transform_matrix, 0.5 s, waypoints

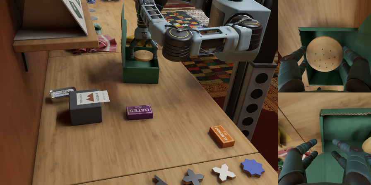R 426 -134 929, 34 0 -94, 2 100 0, 37, tips 19 -26 131, 19 27 131, -19 26 131, -19 -27 131. L 432 34 914, -1 1 -100, 100 -1 -1, 86, tips 19 51 132, 19 -51 132, -19 -51 132, -19 51 132. Base. Camera 486 1124 1396, -3 -85 -53, -100 2 3
right matrix: -0.939 0.017 0.343 0.426 0.017 1.000 -0.005 -0.134 -0.343 0.001 -0.939 0.929; gripper: 0.037; thumb: 0.019 -0.026 0.131; index: 0.019 0.027 0.131; middle: -0.019 0.026 0.131; ring: -0.019 -0.027 0.131
left matrix: 0.010 1.000 -0.006 0.432 1.000 -0.010 0.009 0.034 0.009 -0.006 -1.000 0.914; gripper: 0.086; thumb: 0.019 0.051 0.132; index: 0.019 -0.051 0.132; middle: -0.019 -0.051 0.132; ring: -0.019 0.051 0.132
base: 0.000 0.000 0.000

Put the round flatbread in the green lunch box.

right matrix: -0.939 0.017 0.344 0.426 0.016 1.000 -0.004 -0.134 -0.344 0.001 -0.939 0.929; thumb: 0.019 -0.027 0.131; middle: -0.019 0.027 0.131
left matrix: 0.010 1.000 -0.002 0.443 1.000 -0.010 -0.002 0.025 -0.002 -0.002 -1.000 0.875; gripper: 0.071; thumb: 0.019 0.049 0.132; index: 0.019 -0.046 0.133; middle: -0.019 -0.046 0.133; ring: -0.019 0.046 0.133
